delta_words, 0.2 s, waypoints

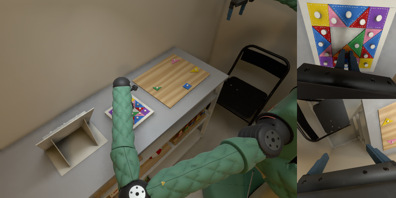R 549 606 1245, 0 100 0, -81 0 -58, 110. L -130 878 674, 0 100 0, 58 0 -82, 11. Camera 912, 0 75 66, 100 1 0

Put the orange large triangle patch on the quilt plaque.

R right 0 tipaway 0 L down 1 near 2 close 2
